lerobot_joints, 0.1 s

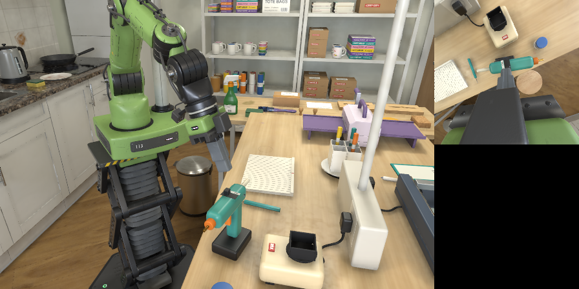R joints 10 38 15 87 -1 36 -27, 551 41 1099, 33 18 -93, 48 -88 0, 0. Torso joints 315. Camera 1068 -297 1449, -77 47 -43, 53 85 -1
{"j1.pos": 10.0, "j2.pos": 38.4, "j3.pos": 15.5, "j4.pos": 87.1, "j5.pos": -0.8, "j6.pos": 35.7, "j7.pos": -27.4, "grip.pos": 0, "t1.pos": 315.1}

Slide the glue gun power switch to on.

{"j1.pos": 10.7, "j2.pos": 38.6, "j3.pos": 15.8, "j4.pos": 88.7, "j5.pos": -1.7, "j6.pos": 32.6, "j7.pos": -27.4, "grip.pos": 0, "t1.pos": 315.1}
